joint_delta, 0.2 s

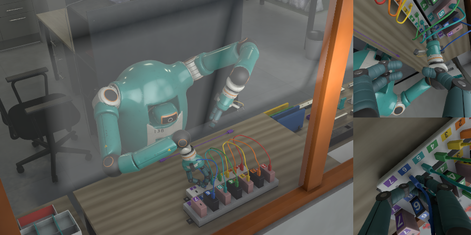R joints 68 36 -40 104 60 -95 9, 509 -52 61, 26 24 -94, 51 79 34, 0, tips 0 -2 142, 12 14 147, -12 -1 142. L joints 130 54 -96 81 -34 82 3, 448 38 294, -22 -38 -90, 70 -71 13, 36, tips 0 27 130, 12 -26 131, -12 -26 131. Torso joints 468. Base. Camera 1536 -782 1233, -71 43 -55, 54 84 -4

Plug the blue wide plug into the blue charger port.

R494501498501496505498500t500531475i500465480m500480487 L501500500499500501500501t500500500i500500500m500500500 B500500500
